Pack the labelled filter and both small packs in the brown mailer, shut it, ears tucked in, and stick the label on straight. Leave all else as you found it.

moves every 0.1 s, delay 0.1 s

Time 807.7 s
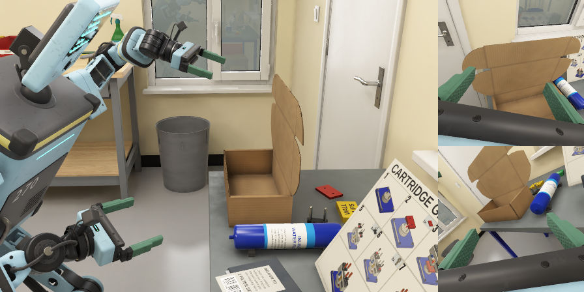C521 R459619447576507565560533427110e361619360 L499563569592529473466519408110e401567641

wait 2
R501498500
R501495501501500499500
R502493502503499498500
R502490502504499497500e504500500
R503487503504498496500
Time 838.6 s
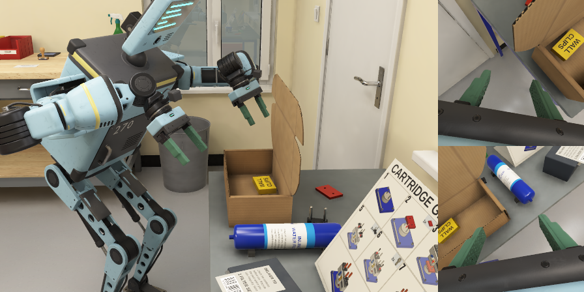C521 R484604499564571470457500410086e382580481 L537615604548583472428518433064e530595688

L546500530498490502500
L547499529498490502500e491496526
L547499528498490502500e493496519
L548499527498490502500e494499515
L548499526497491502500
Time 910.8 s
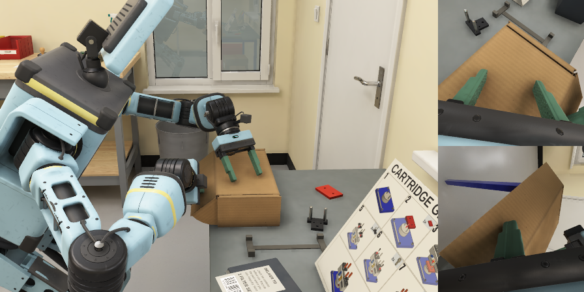C521 R487638517529554579497418558000e442618402 L518630519533572439412501452075e474616621

R514519500513509498500
R517518500510508499500
R521517500507506500500
R522514500504504500500
R520509499501503501500
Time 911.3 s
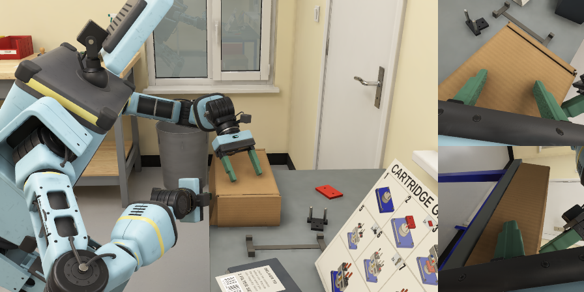C521 R493643517541533585498407538000e436626402 L518630519534572439412501452075e474616621

R517502499
L496515500
hold
hold
R502498501500499498536
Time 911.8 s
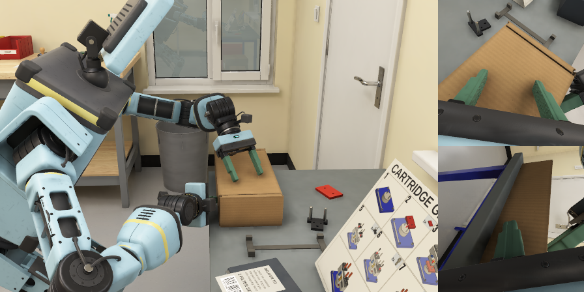C521 R495645517541534585499407537000e437626403 L519630519535572439413501451073e474616621

R492494503500494498500
R480488507500490500500
R475478507500489500500e508476494 L495513500
R484464504500493500500e508476495 L495504500
R497454500500497500500e508476496 L497493500
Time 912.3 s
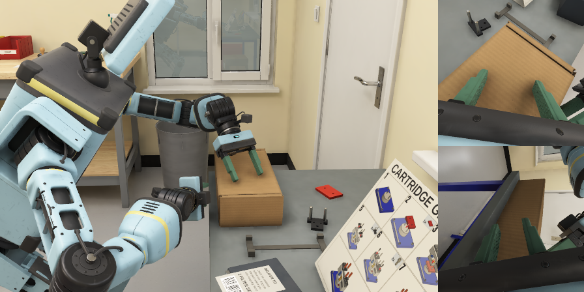C521 R488639520530533589493407537036e439619400 L519630519534572439413501451073e474616621

R507459487500498500500e499475491 L499480503502501501500
R512468474501498499500e486481487 L499470509501501499500
R517478464500500500500e478487485 L495475524500503497500
R522486457499503502500 L493483540499504495500
R526492455497506504500 L492489549498505494500
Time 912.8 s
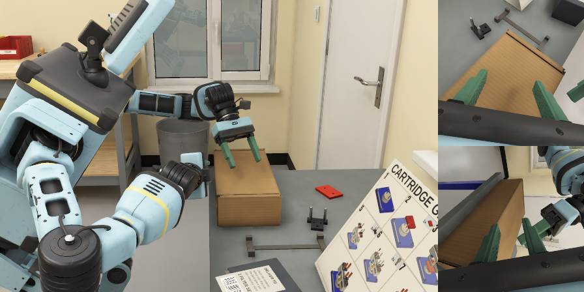C521 R493619507528534590492407537036e433606394 L517620527533573440411503455074e472610629

R528496453496509505500 L491489550498505493500
R528498453495510506500 L491489549498505493500
R528499453494511507500 L491489548499505493500
R529499452494512508500 L491489549499505493500
R529501452494513508500 L491489549498505493500
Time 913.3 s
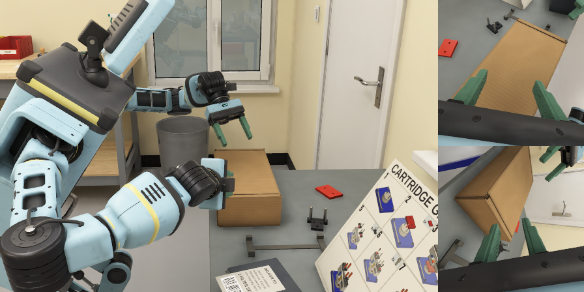C521 R508617481539545580510411545036e425600390 L512613554537566434408514463074e455610653

R529502452493513508500 L491490549498506493500e459493535
R529501452492514508500 L491489549499506494500e458489533
R529502453492514508500 L491489549499505494500
R529502452493513508500e510496503 L491489549498505493500
R528501452493513508500 L492489548498505493500
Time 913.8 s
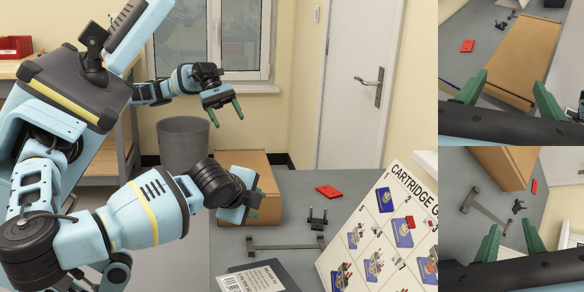C521 R524618454549561562535421550036e428597390 L507607581538559429408525471074e432605671

R528501452493513508500 L492489546499504494500
R527501454493512507500 L493492537499504495500
R526500454494511507500 L495494527499503496500
R521500462495509506500 L497497515
R515500473496507504500
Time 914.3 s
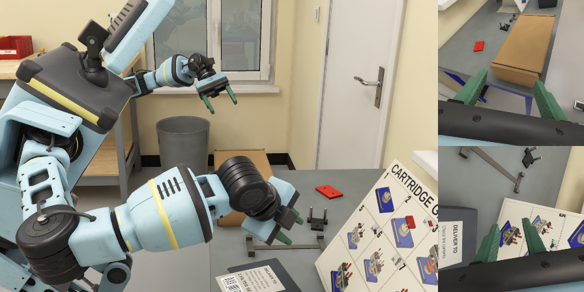C521 R537618431551573545555432548036e435597393 L504603601539553425409533476074e418600676

R508500485
R503500495
hold
hold
hold
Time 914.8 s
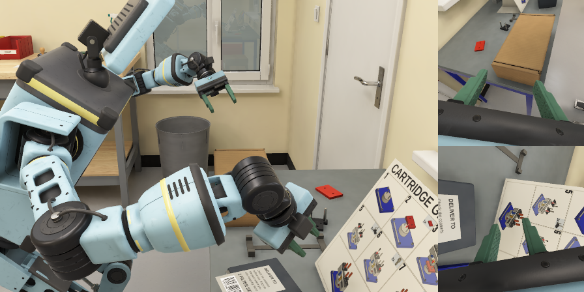C521 R541618423551577540561436547036e439597395 L504602602539553425409533476074e417599676

hold
hold
hold
R499500500
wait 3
B500501498
B499505493
